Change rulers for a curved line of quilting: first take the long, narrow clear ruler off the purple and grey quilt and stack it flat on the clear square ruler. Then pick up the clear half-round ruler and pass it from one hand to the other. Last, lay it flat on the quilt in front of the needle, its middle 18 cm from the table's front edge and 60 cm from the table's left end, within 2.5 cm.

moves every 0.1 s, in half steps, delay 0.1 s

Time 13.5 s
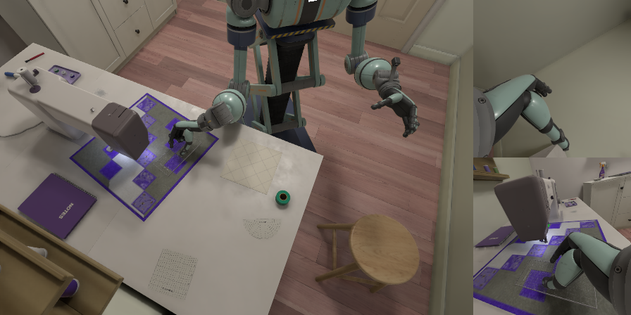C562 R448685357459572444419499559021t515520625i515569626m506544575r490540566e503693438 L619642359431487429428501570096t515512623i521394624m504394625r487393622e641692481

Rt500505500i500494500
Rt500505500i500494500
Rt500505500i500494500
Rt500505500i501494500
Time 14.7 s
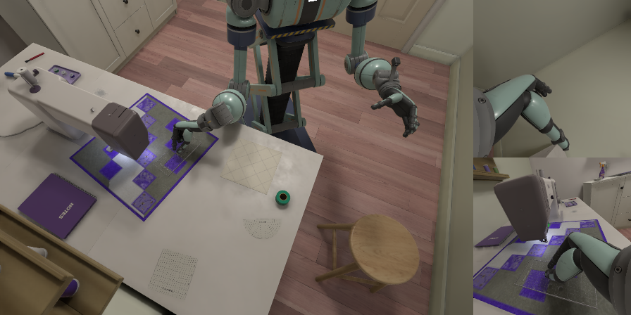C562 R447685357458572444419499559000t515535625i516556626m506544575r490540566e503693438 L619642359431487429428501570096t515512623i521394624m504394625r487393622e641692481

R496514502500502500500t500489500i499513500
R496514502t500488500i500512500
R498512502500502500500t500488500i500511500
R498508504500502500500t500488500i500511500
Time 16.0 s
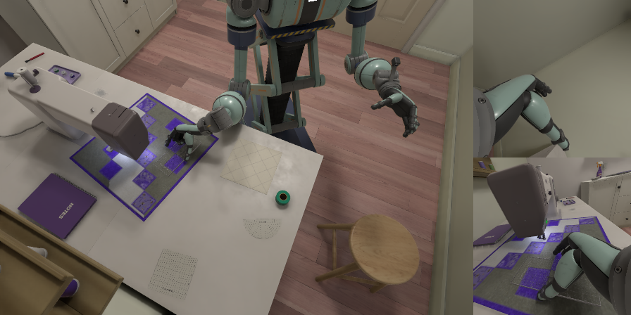C562 R447689357457572445421499561058t515497625i515596626m506544575r490540566e504694440 L619642359431487429428501570096t515512623i521394624m504394625r487393622e641692481

R500510502
R498510500
R498510500
R500510502
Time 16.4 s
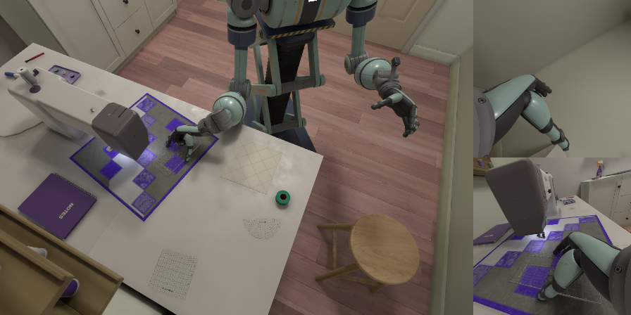C562 R447691357457572445421499561058t515497625i515596626m506544575r490540566e504694440 L619642359431487429428501570096t515512623i521394624m504394625r487393622e641692481

Ri500501500
R500506502t500505501i500496501m500500499r500500499
Rt499510501i500491501m500500497r501500497
Rt499512501i500489501
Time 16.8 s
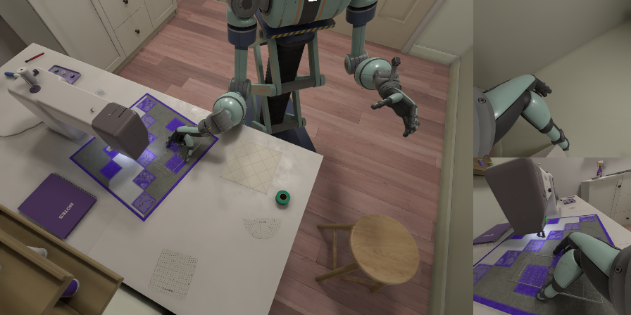C562 R447692357457572445421499561058t516497625i516596626m506544575r489540566e504694441 L619642359431487429428501570096t515512623i521394624m504394625r487393622e641692481

Rm500500497r501500497
Rt499509500i500493500m500500497r500500497
Rt499509500m500500497r500500497
Ri500493500m500500497r500500497
Rt498510500i499492500m500500497r500500497
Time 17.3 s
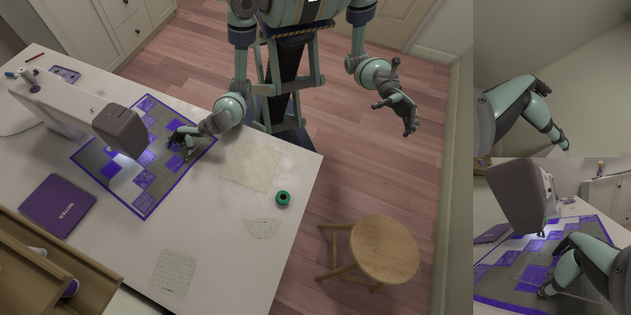C562 R447692357457572445421499561049t517503625i516590626m506544569r490540561e504694440 L619642359431487429428501570096t515512623i521394624m504394625r487393622e641692481

Rm500500497
R500502500t498509500m500500497r500501497
R500498502i500492500m500500497
R500494502m500500497
R500490502m500501498r500501499
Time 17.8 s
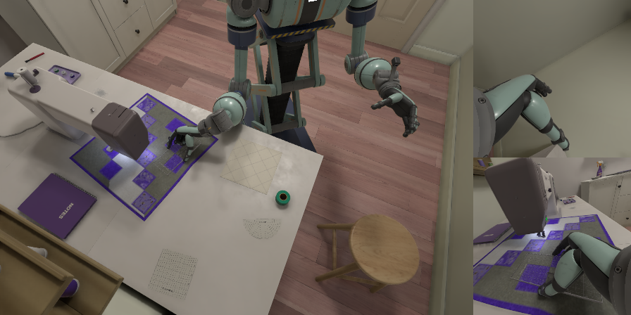C562 R447692357457572445421499561049t516503625i515590626m506544565r490541557e504694440 L619642359431487429428501570096t515512623i521394624m504394625r487393622e641692481

R500482500
R500476500m500501499r500501499
R502474500r500501499
R502474502r500501499
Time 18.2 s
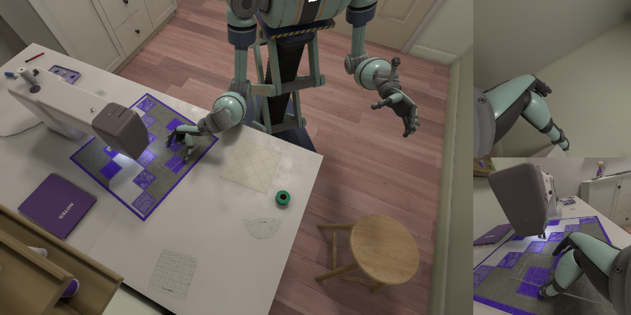C562 R447689357457572445421499561049t515503625i515590626m506545563r490542556e504694439 L619642359431487429428501570096t515512623i521394624m504394625r487393622e641692481

R502482502
hold
hold
hold
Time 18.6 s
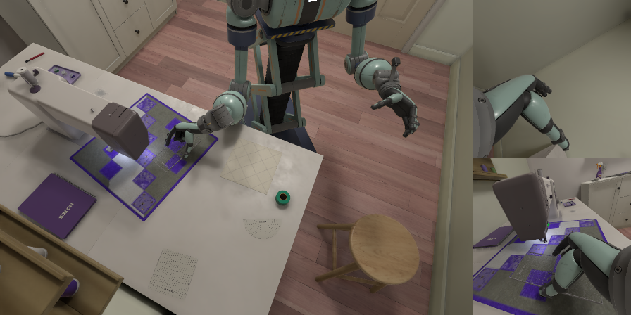C562 R447686356457572445421499561049t515504625i515590626m506545562r490543556e504693437 L619642359431487429428501570096t515512623i521394624m504394625r487393622e641692481

R501482486500494500500e489492477
R502466470500488500500
R501454458500484500500
R503452450500482500500
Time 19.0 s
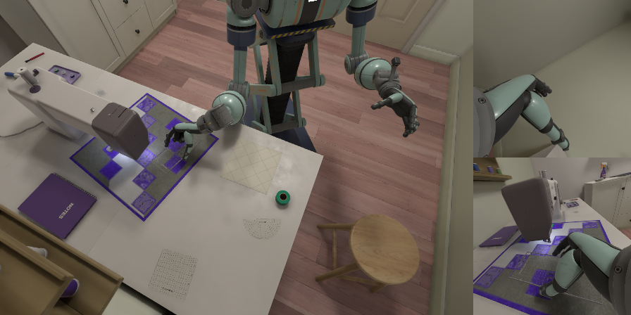C562 R448683353459572444418499558049t515504625i515590626m506545562r490543556e502692434 L619642359431487429428501570096t515512623i521394624m504394625r487393622e641692481

R504452440500478500500
R504456430498476500500
R505462420498474500500e476466440
R505468414500472500500e463464442
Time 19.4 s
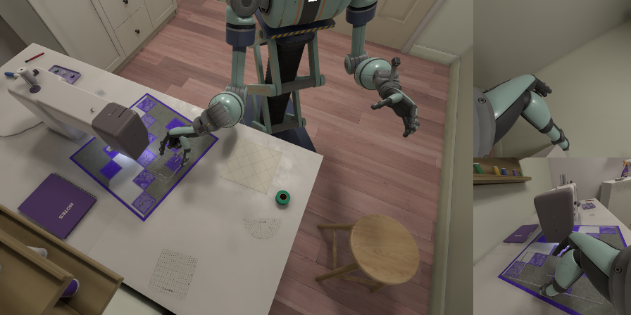C562 R449674340469572438410499545049t515504625i515590626m506545562r490543556e500687424 L619642359431487429428501570096t515512623i521394624m504394625r487393622e641692481

R503472410500470500500e469460442
R504474408500470500500e482456441
R506472406498470500500e486452441
R506474406498470500500e486450441
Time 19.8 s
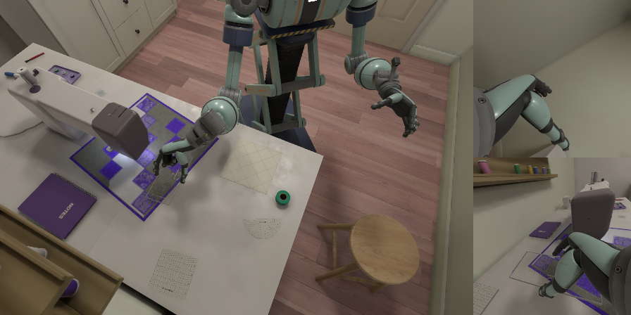C562 R450668320482572433403499525049t515504625i515590626m506545562r490543556e493680414 L619642359431487429428501570096t515512623i521394624m504394625r487393622e641692481

R506474406500470500500e488446439
R504474406500470500500e488440439
R506474406498470500500e490434441
R506474406498470498500e490426441
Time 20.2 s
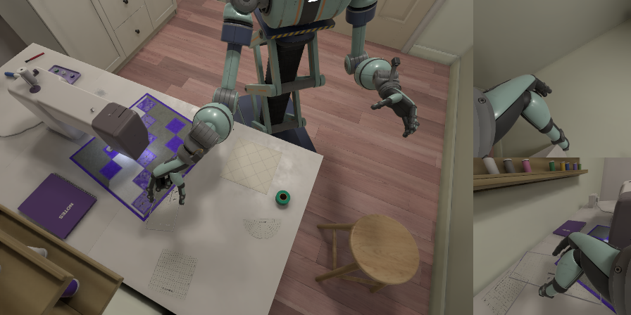C562 R452663299497572431400499504049t515504625i515590626m506545562r490543556e490670403 L619642359431487429428501570096t515512623i521394624m504394625r487393622e641692481

R506474406498470498500
R504474408498470500500
R503476414500472500500
R505478424500476500500
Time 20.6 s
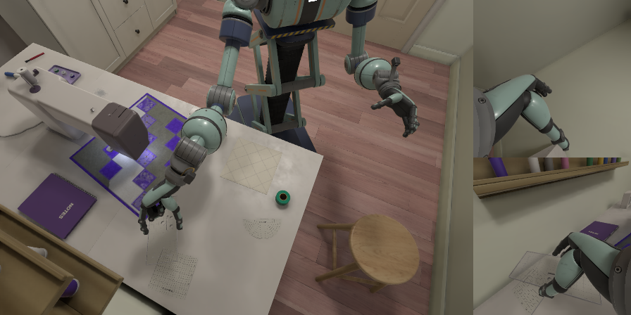C562 R454658278512572432402500482049t515504625i515590626m506545562r490543556e487655392 L619642359431487429428501570096t515512623i521394624m504394625r487393622e641692481

R506480440498480500500
R505484456498484500500
R503490478498490500500
hold
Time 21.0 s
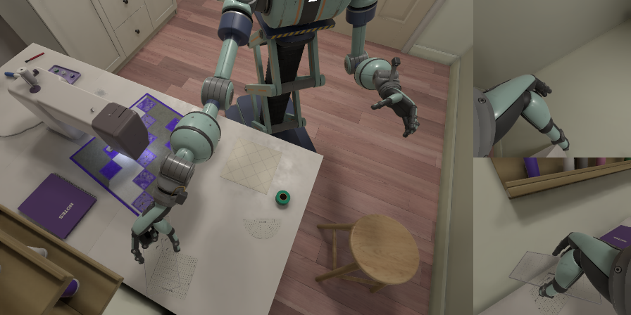C562 R456655263522572435405500467049t515504625i515590626m506545562r490543556e485637384 L619642359431487429428501570096t515512623i521394624m504394625r487393622e641692481

hold
hold
hold
R501496510
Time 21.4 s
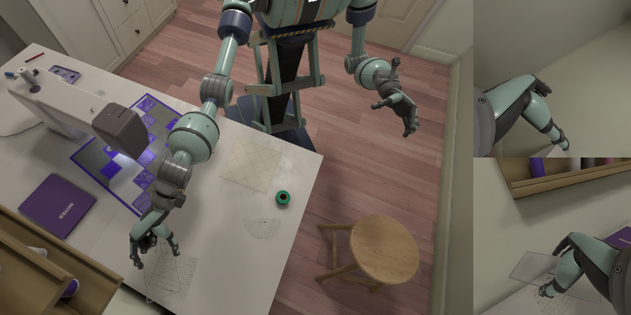C562 R456655261523572435406499466049t515504625i515590626m506545562r490543556e485635383 L619642359431487429428501570096t515512623i521394624m504394625r487393622e641692481

R503496510
hold
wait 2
R501498510
R501506510e503480490 L500508504e505506486
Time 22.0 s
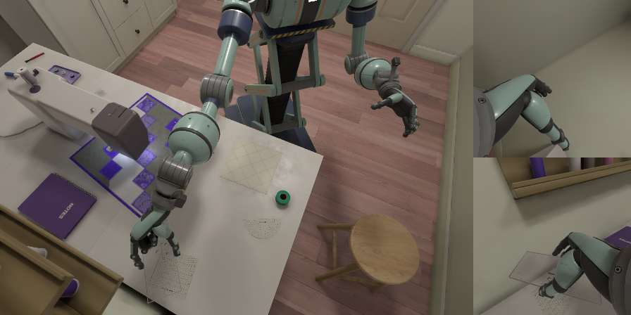C562 R456654261523572434406499466049t515504625i515590626m506545562r490543556e485635383 L619642359431487429428501570096t515512623i521394624m504394625r487393622e641692481

R501520510e503494490 L500522504e505520486
R499536512e504510492 L500538502e503534486
R501546510e504516492 L498546502e503538488
R501546510e504518492 L498548502e503540490
